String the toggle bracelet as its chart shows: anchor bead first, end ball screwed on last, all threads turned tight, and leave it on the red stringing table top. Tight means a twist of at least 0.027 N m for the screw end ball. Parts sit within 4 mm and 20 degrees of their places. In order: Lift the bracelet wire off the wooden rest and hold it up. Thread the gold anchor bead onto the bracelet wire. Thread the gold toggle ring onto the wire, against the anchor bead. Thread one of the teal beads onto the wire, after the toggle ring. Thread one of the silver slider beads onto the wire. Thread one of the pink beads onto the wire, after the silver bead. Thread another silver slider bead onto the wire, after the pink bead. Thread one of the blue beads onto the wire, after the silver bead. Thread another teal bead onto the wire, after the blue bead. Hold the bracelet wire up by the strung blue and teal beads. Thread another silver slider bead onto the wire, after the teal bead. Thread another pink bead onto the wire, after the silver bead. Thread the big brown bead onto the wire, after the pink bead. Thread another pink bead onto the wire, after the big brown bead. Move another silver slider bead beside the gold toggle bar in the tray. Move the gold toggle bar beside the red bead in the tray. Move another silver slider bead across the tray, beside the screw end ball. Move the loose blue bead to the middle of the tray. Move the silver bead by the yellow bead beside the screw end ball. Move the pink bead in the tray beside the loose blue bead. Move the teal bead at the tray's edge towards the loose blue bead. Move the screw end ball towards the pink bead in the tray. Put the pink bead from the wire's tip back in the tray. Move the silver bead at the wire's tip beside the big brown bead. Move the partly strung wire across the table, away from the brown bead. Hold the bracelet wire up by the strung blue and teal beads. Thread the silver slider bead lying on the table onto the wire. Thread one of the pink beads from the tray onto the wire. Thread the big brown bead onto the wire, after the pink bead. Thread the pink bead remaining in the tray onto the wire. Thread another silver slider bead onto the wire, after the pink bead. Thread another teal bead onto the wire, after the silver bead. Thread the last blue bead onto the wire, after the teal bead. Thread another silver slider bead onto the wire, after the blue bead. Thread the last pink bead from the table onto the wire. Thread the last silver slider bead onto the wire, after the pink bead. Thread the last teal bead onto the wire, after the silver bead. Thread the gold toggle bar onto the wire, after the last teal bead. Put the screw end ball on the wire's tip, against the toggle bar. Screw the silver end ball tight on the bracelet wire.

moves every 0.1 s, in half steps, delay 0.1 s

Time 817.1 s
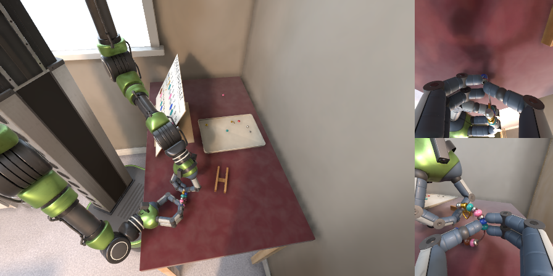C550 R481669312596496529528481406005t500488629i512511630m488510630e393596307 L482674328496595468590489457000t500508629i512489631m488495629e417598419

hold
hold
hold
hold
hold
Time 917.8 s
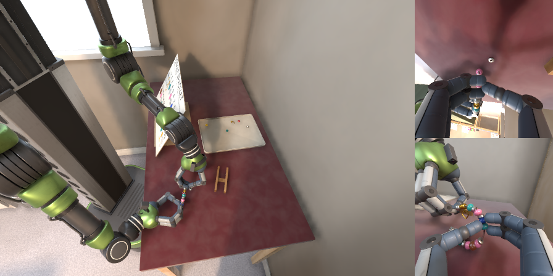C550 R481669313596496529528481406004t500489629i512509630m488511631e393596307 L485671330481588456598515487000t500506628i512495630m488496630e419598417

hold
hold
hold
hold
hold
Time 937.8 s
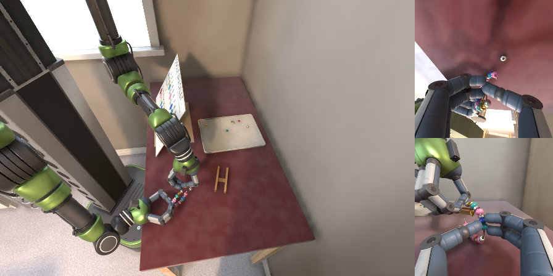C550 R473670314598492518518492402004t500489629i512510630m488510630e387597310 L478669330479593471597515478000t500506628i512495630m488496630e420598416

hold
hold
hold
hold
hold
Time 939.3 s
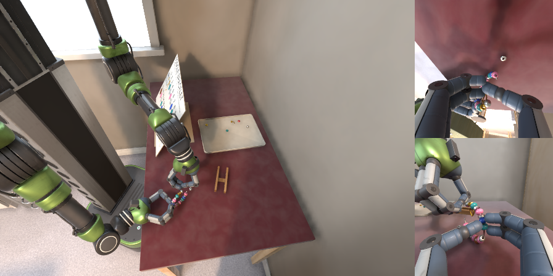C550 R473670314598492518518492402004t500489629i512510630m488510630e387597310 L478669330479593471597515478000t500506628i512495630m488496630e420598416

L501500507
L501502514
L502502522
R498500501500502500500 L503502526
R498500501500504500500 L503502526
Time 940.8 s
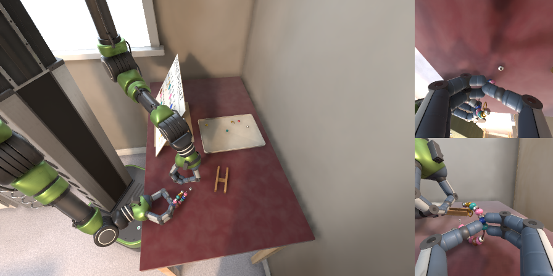C550 R474670313600492505504493400004t500489628i512510631m488511630e383598314 L479670335479593471597515479000t500506628i512495630m488496630e418598418

R500498500500514500500
R501500502500512500500
R500500500497510500500
R501500502499508498500
hold
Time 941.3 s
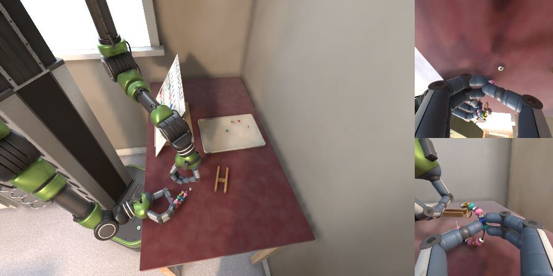C550 R474670313600492496496493400004t500489628i512510631m488511630e380598316 L479670335479593471597515478000t500506628i512495630m488496630e418598418

hold
R498498501
hold
hold
hold
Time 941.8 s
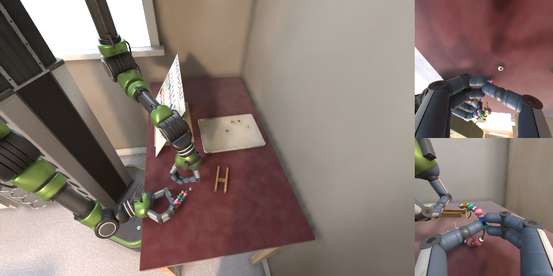C550 R475670313599491494493492401004t500489628i512510631m488511630e380598316 L479670335479593471597515478000t500506628i512495630m488496630e418598418

hold
Rt500503500i500497498
hold
hold
hold
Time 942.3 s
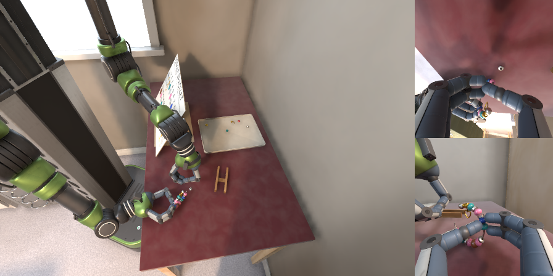C550 R474670313599491494493492401004t500489629i512510631m488511630e380598316 L479670335479593471597515478000t500506628i512495630m488496630e418598418

hold
hold
hold
hold
hold
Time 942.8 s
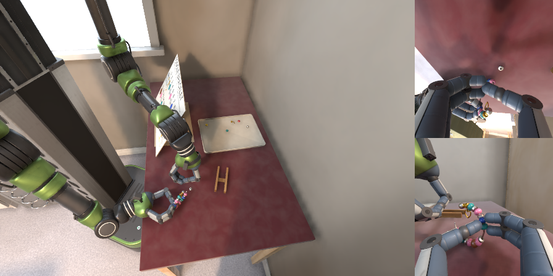C550 R474670313599491494493492401004t500488630i512509631m488511630e379598316 L479670335479593471597515478000t500506628i512495630m488496630e418598418

Rt500505498m500493495
hold
hold
hold
hold
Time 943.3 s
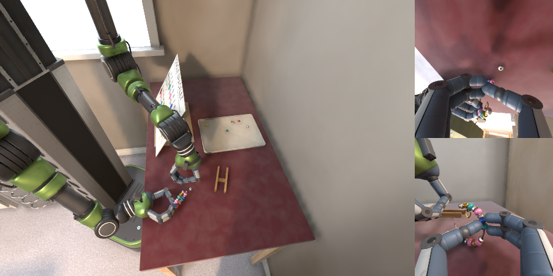C550 R474670313599491494494492401004t500489629i512509631m488511630e379598316 L479670335479593471597515478000t500506628i512495630m488496630e418598418

hold
hold
hold
hold
hold
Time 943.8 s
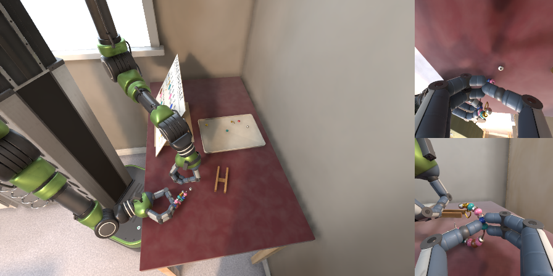C550 R474670313599491494493492400004t500489629i512509631m488511630e380598316 L479670335479593471597515478000t500506628i512495630m488496630e418598418

hold
hold
hold
hold
hold
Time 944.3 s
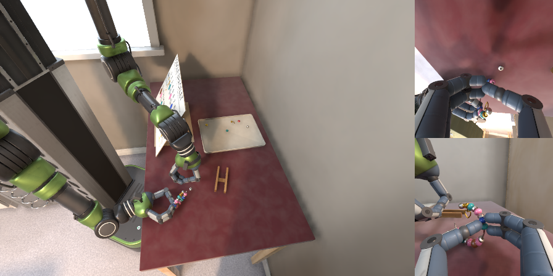C550 R474670313599491494493492401004t500489629i512510631m488511630e380598316 L479670335479593471597515478000t500506628i512495630m488496630e418598418

hold
hold
hold
hold
hold
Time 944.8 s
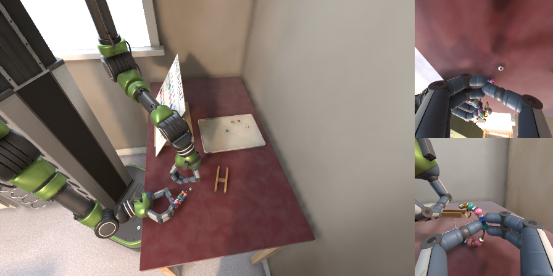C550 R474670313599491494493492401004t500489629i512510631m488511630e380598316 L479670335479593471597515478000t500506628i512495630m488496630e418598418

hold
hold
hold
hold
hold
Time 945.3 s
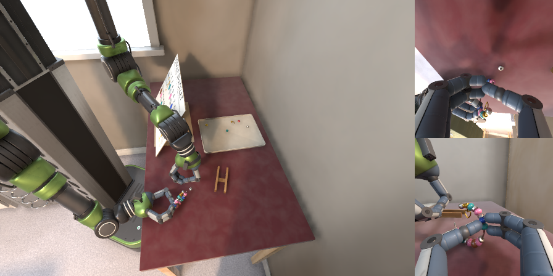C550 R474670313599491494493492401004t500489629i512510631m488511630e380598316 L479670335479593471597515478000t500506628i512495630m488496630e418598418

hold
hold
hold
hold
hold
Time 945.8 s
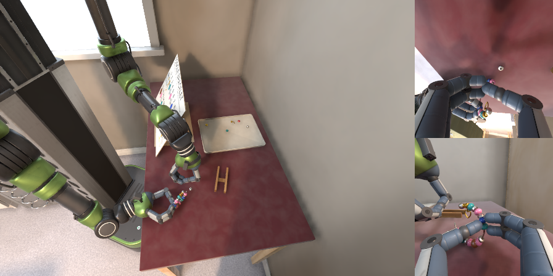C550 R474670313599491494493492401004t500489629i512510631m488511630e380598316 L479670335479593471597515478000t500506628i512495630m488496630e418598418

hold
Rt500505497m500493496
hold
hold
hold
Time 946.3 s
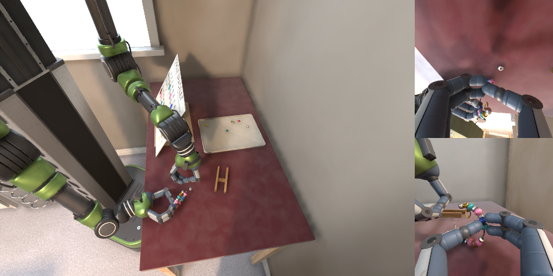C550 R474670313599491494493492401004t500489629i512510631m488511631e380598316 L479670335479593471597515478000t500506628i512495630m488496630e418598418

hold
hold
hold
hold
hold
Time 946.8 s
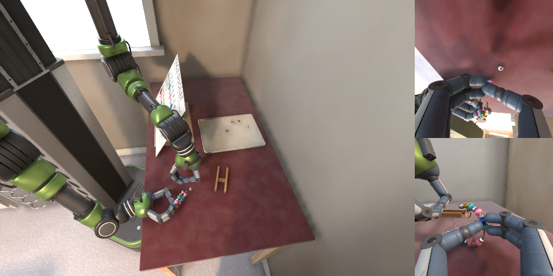C550 R474670313599491494493492401004t500490629i512510631m488511631e380598316 L479670335479593471597515478000t500506628i512495630m488496630e418598418

hold
hold
hold
hold
hold
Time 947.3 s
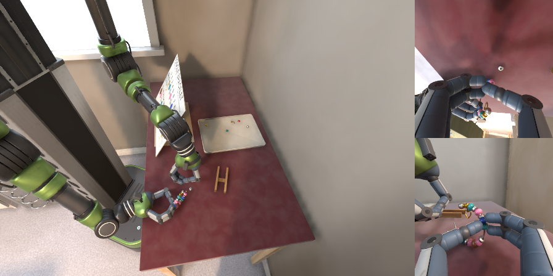C550 R474670313599491494493492401004t500490629i512510631m488511631e380598316 L479670335479593471597515478000t500506628i512495630m488496630e418598418

hold
hold
hold
hold
hold
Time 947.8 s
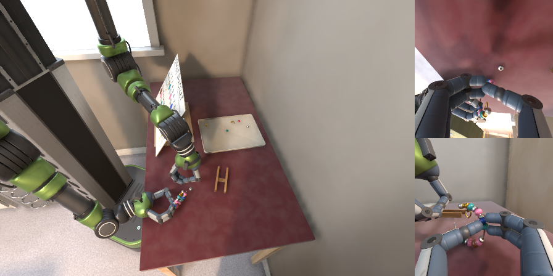C550 R474670313599491494493492401004t500490629i512510631m488511631e380598316 L479670335479593471597515478000t500506628i512495630m488496630e418598418

hold
hold
hold
hold
hold
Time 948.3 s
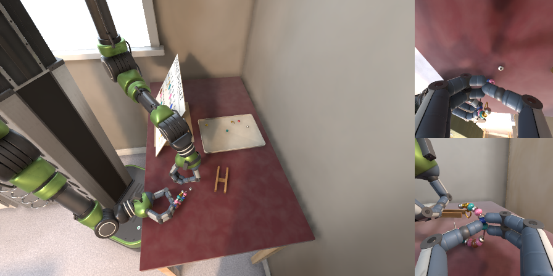C550 R474670313599491494493492401004t500490628i512510631m488511631e380598316 L479670335479593471597515478000t500506628i512495630m488496630e418598418

hold
hold
hold
hold
hold
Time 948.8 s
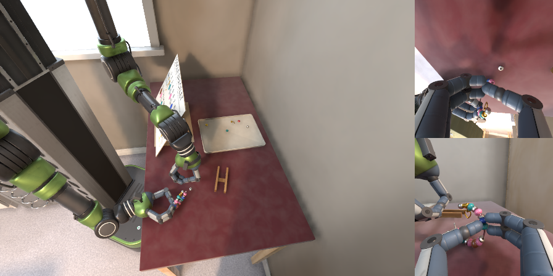C550 R474670313599491494493492401004t500490628i512510631m488511631e380598316 L479670335479593471597515478000t500506628i512495630m488496630e418598418

Rt500503499
hold
hold
hold
hold
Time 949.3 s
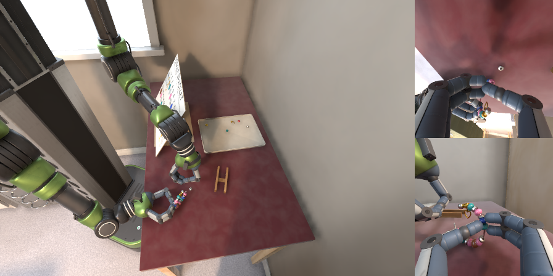C550 R474670313599491494493492401004t500490629i512510631m488511631e380598316 L479670335479593471597515478000t500506628i512495630m488496630e418598418

hold
hold
R498496501 L498496501
R498492501 L498494501
R498490501 L498490501
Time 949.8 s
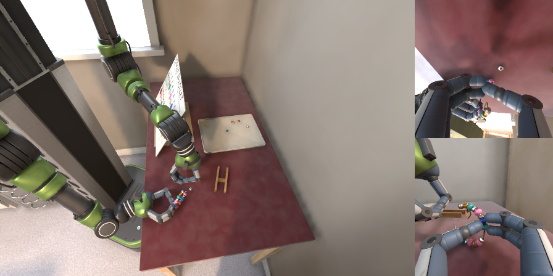C550 R474670313599491494493492401004t500489629i512510631m488511631e379598316 L479669335479593471597515479000t500506628i512495630m488496630e418598418

R497488500 L497488500
R497488500 L497486500
R494488499500498500500 L494488499
R489490499500496500500 L490492500
R483494498500494500500 L484496503
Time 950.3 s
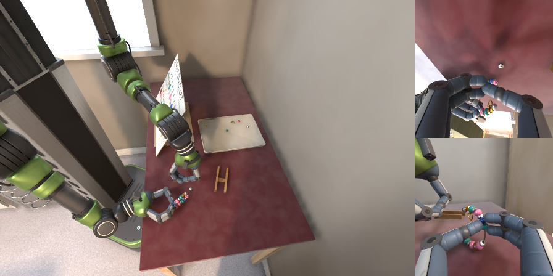C550 R474668312599491494494492400004t500489629i512509630m488511631e376598317 L479668335479593471597515478000t500506628i512495630m488496630e417598419

R478498498502492499500 L478498502
R475500497502492499500 L474498503
R472500497503490497500 L471498503
R469500497503490497500 L470498501
R468500495505488496500 L469498499
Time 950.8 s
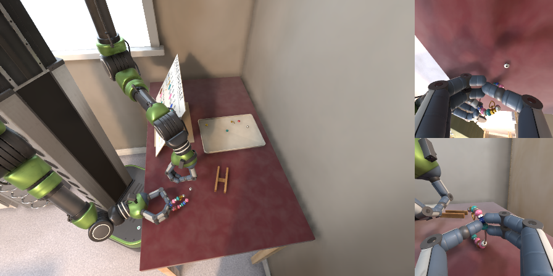C550 R471667312600491499498493400003t500489629i512509630m488511631e375598318 L476667335479594471597515479000t500506628i512495630m488496630e416598421

R468502495507488497500 L467500501
R468502495507488497500 L468500502
R469502497507490497500 L470500501
R472502497507490497500 L473498501
R475502497507492497500 L476498502
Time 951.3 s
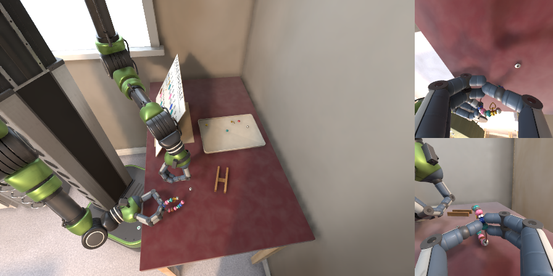C550 R465668311599489506506497400003t500489629i512509630m488511631e378598316 L470667335479594471597515479000t500506628i512495630m488496630e414598423

R480502498507492497500 L480498501
R486500498 L486500501
R492502499
R496504501 L496504501
R498506501 L497506503
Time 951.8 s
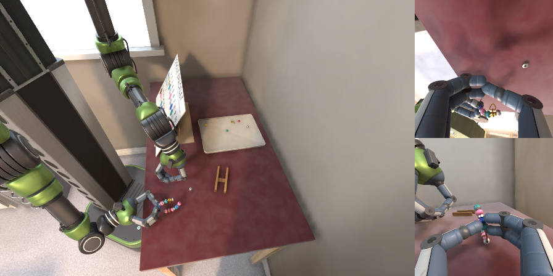C550 R461668311599487510510501401003t500489629i512509630m488511631e382598313 L467667335479594471597515479000t500506628i512495630m488496630e413598425

R498506501 L498506501
L498504501
hold
hold
L498500501
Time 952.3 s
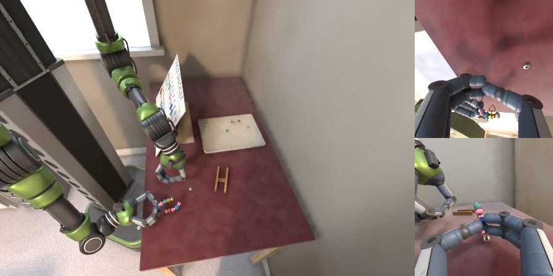C550 R461669311599487510511501401003t500489629i512509630m488511631e384597311 L467668335479593471597515479000t500506628i512495630m488496630e413598425

hold
hold
Rt500504498i500499500m500492495
hold
hold
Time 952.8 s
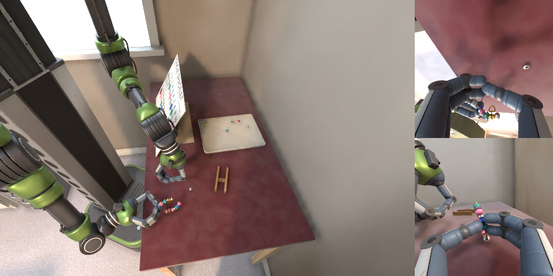C550 R461669311599487510511501401003t500489629i512509630m488511631e384597311 L467668335479593471597515478000t500506628i512495630m488496630e413598425

R498500501
hold
hold
hold
hold
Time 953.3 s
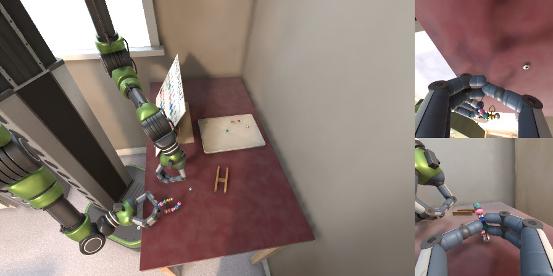C550 R461669311599487510511501401003t500489629i512509630m488511631e384597311 L467668335479593471597515478000t500506628i512495630m488496630e413598425

hold
hold
hold
hold
hold
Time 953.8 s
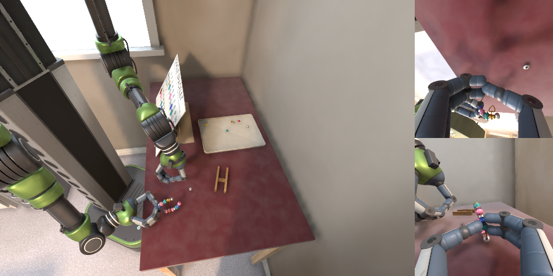C550 R461669311599487510511501401003t500489629i512509630m488511631e384597311 L467668335479593471597515478000t500506628i512495630m488496630e413598425

hold
hold
hold
hold
hold
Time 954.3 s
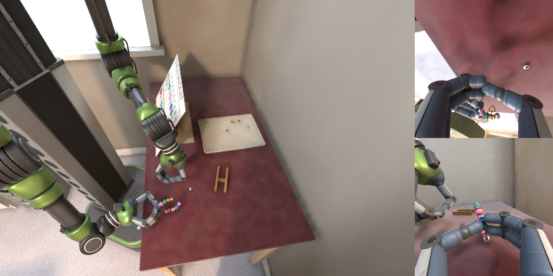C550 R461669311599487510511501401003t500489629i512509630m488511631e384597311 L467668335479593471597515478000t500506628i512495630m488496630e413598425

hold
hold
hold
hold
hold
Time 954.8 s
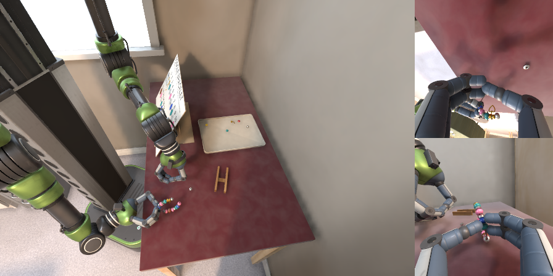C550 R461669311599487510511501401003t500489629i512509630m488511631e384597311 L467668335479593471597515478000t500506628i512495630m488496630e413598425

R499500498
R500500497
R499500496
R501498494
R501498494
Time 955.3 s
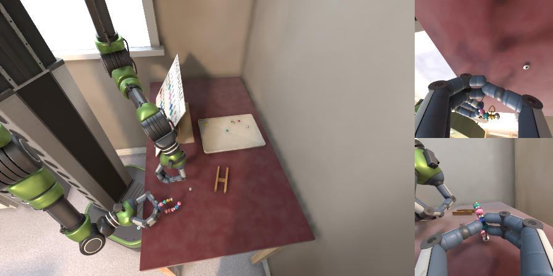C550 R461669310599487510511501401003t500489629i512509630m488511631e385597310 L467668335479593471597515478000t500506628i512495630m488496630e413598425

R502498493
R502500493
R502500490
R504500492
R504500492
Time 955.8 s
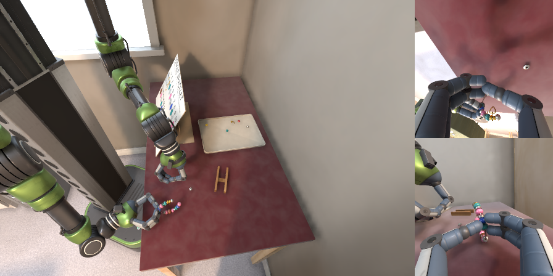C550 R462669309599487510511501401003t500489629i512509631m488511631e386597309 L467668335479593471597515478000t500506628i512495630m488496630e413598425

R504500492
R502500493
hold
R502498496
hold
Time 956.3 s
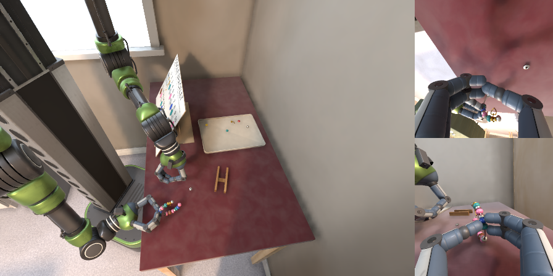C550 R463670307599487510511501401003t500489629i512509631m488511631e388597306 L467668335479593471597515478000t500506628i512495630m488496630e413598425

hold
R500500500
hold
hold
hold
